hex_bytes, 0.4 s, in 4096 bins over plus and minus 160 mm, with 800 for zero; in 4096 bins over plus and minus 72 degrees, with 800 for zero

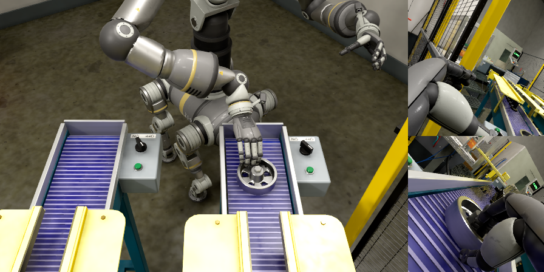R 122 749 598, 3 91 -41, 27 -40 -88, 24, tips 13 21 104, 18 58 105, 3 58 105, -11 58 102, -23 59 92. L 421 607 841, -75 19 -63, -58 28 77, 81, tips 13 10 103, 18 -89 104, 3 -89 105, -11 -90 102, -24 -88 86. Camera 770, 0 74 67, 100 0 0

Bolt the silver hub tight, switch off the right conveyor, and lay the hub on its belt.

800800800800800800E1D7F68538008007AB8018007A38017FF8067F87FE7A9801800800800800800800000800800800800800800800800800800800800800800800
